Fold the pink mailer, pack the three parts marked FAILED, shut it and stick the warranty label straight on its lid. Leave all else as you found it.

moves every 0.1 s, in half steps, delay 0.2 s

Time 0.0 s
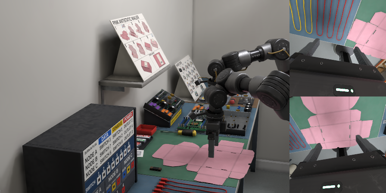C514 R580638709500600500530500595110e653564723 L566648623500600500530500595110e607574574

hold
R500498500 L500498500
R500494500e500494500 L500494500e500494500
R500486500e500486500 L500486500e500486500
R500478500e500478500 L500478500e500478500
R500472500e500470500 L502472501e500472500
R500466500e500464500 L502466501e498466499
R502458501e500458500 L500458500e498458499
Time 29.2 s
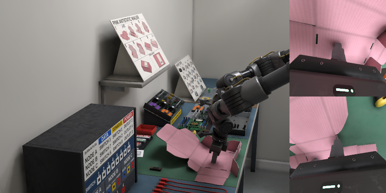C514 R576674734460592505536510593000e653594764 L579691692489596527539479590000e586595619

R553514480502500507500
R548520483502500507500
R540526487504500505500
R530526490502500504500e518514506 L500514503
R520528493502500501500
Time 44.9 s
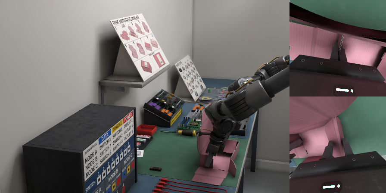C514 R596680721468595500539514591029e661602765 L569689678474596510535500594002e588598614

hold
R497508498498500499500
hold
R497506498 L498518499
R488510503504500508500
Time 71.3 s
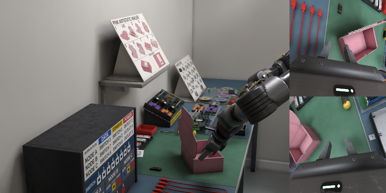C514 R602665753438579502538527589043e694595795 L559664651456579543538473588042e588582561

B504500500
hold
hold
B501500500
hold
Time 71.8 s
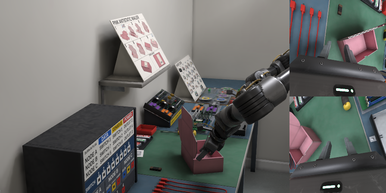C514 R600665754439579501538528588043e692595796 L557665652456579543538473588042e586582562

B502500500
hold
B503500500
hold
B503500501
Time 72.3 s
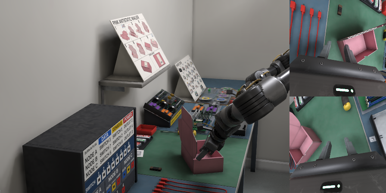C514 R600665755439579502538528588043e691595796 L557665652456579543538473588042e586582562

B503500501
B504500500
B504500500
B504500500
B504500500
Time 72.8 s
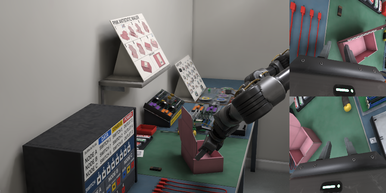C514 R598665755439579501538528588043e690595797 L555665653456579543538473588042e585582563

B505500500
B505500500
B505500501
B505500501
B506500501
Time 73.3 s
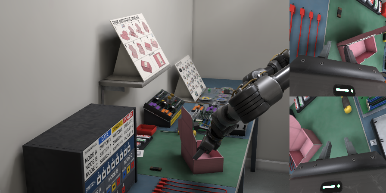C514 R596665756438579501538528588043e687595798 L553665654456579543538473588042e583582564

B506500500
B506500500
B505500500
B505500500
B506500500
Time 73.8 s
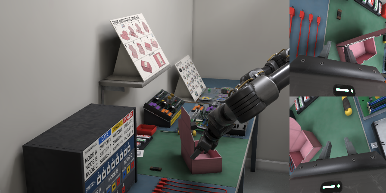C514 R593665757439579501537528588043e684595799 L551665655456579543538473588042e580582565

B506500501
B506500501
B505500501
B506500500
B505500500
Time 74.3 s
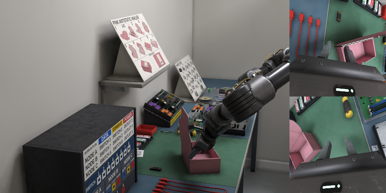C514 R590665758439579501537528589043e682595800 L548665656456579543537473589042e578582566

B505500500
B505500500
B505500500
B505500500
B505500501
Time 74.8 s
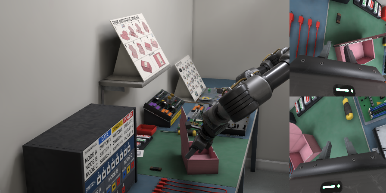C514 R588665759439579501537528589043e679595801 L546665657456579543537473589042e575582567

B504500501
B503500500
B504500500
B504500500
B503500500
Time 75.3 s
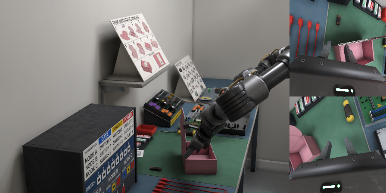C514 R586665760439579501537528589043e677595802 L543665658456579543537473589042e573582568

B502500500
B502500500
B502500500
hold
B501500500
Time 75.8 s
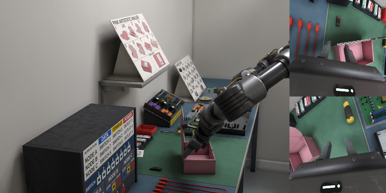C514 R584665761439579501537528589043e675595803 L542665658456579543537473589042e572582568

hold
hold
B501500500
B502500500
B504500501
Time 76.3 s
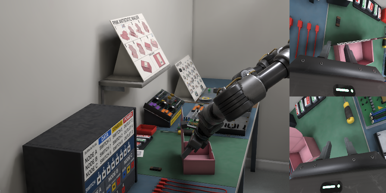C514 R584665761439579501537528589043e675595803 L542665658456579543537473589042e571582569

B505500501
B507500501
B508500500
B509500500
B509500500
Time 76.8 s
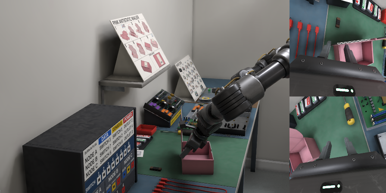C514 R582665761439579501537528589043e673595804 L540665659456579543537473589042e570582569

B510500501
B511500501
B511500501
B510500501
B509500501
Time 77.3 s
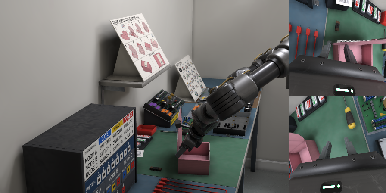C514 R577665763439579501537528589043e668595806 L535665661456579543537473589042e565582571

B509500500
B508500500
B507500500
B505500501
B503500500
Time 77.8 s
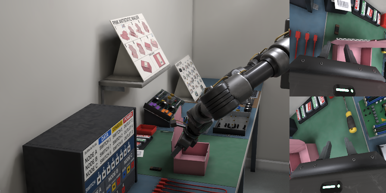C514 R572665765439579501537528589043e663595808 L531665663456579543537473589042e561582573

hold
B501500500
B502500500
B504500500
B505500500
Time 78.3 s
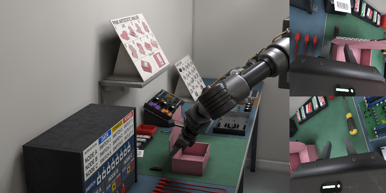C514 R571665766439579501537528589043e662595808 L529665663456579543537473589042e560582574

B507500501
B508500501
B509500501
B510500501
B511500501
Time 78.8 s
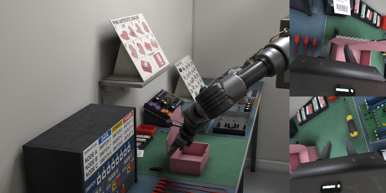C514 R568665767439579501536528589043e659595810 L527665664456579543537473589042e557582575

B511500500
B510500500
B510500501
B510500501
B509500501
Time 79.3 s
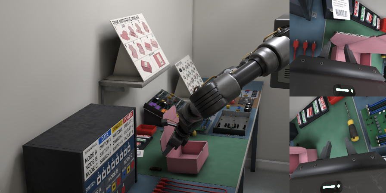C514 R563665769439579500536528589043e654595812 L522665666456579542536473589042e552582577

B507500500
B506500500
B504500500
B503500500
hold
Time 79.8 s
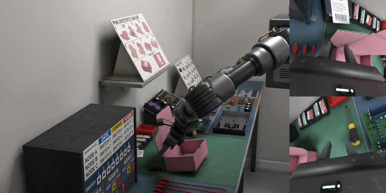C514 R559665770439579500536528589043e650595814 L518665668456579542536473589042e549582578

hold
B502500500
B504500501
B506500501
B507500501
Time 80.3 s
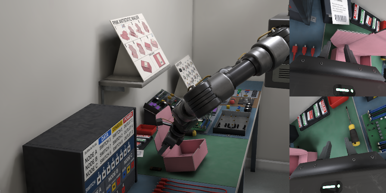C514 R558665771438579500536528589043e649595814 L517665668455579542536473589042e548582579

B509500500
B510500500
B510500500
B510500501
B510500501
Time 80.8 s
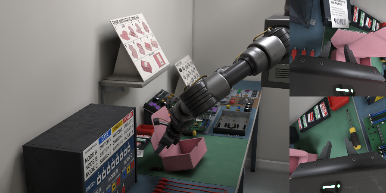C514 R554665772439579500536528589043e645595816 L513665669455579542536473589042e544582580

B511500501
B510500501
B509500501
B508500500
B508500500
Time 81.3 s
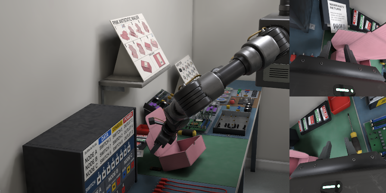C514 R549665774439579500536528589043e639595818 L508665671455579542536473589042e540582582

B506500500
B504500501
hold
B501500500
B502500500
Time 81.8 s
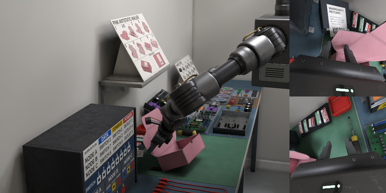C514 R546665776439579500536528589043e636595819 L505665672455579542536473589042e537582583

B503500500
B505500500
B507500500
B509500500
B509500501
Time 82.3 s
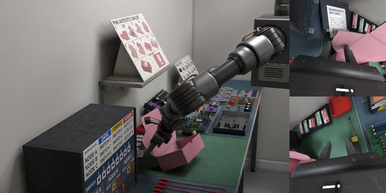C514 R545665776438579500535528589043e635595820 L504665673455579542536473589042e536582583

B510500501
B510500501
B510500501
B510500501
B509500501
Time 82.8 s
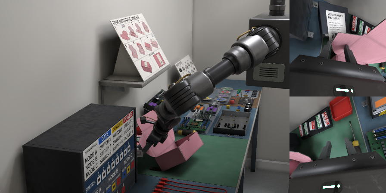C514 R540665778439579500535528589043e630595822 L500665674455579542535473589042e531582585

B507500500
B506500500
B504500500
hold
hold
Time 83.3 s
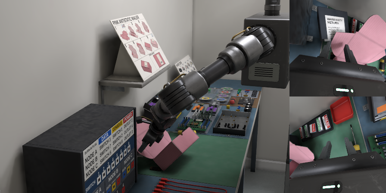C514 R536665779439579500535528589043e626595823 L496665676455579542535473589042e528582587

hold
hold
hold
hold
hold
